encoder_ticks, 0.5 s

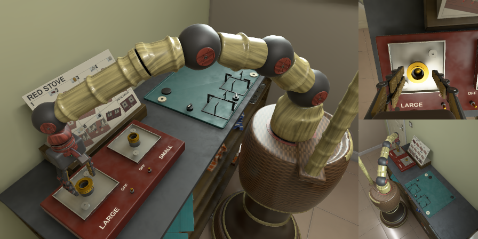R joints -33 50 14 50 0 66 48, 692 438 137, 0 0 -100, -26 -97 0, 68. Torso joints 257. Base. Camera 235 768 816, 24 -70 -67, -95 -31 -2
1667,2620,2203,2621,2047,2794,2600,68,257,0,0,2048

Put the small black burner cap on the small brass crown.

1731,2437,2270,2797,2049,2729,2494,51,257,0,0,2048
